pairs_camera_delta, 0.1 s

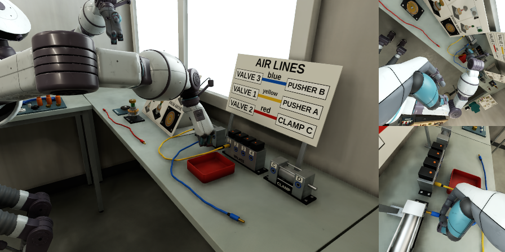R 53 61 980, 1 65 76, 36 71 -61, 0, tips 24 46 134, 28 64 136, 9 56 79. L -283 -387 969, 33 33 -89, -1 -94 -35, 25, tips 21 -35 153, 30 -81 155, 6 -81 155. Camera 1320, 0 -93 -37

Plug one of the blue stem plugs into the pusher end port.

R: position x=+4 y=-1 z=+2 thumb thumb_x=+3 thumb_y=+20 thumb_z=-12 index index_x=+5 index_y=-19 index_z=-14 middle middle_x=+0 middle_y=-1 middle_z=+0 | L: position x=+0 y=+0 z=+0 index index_x=+0 index_y=+0 index_z=+0
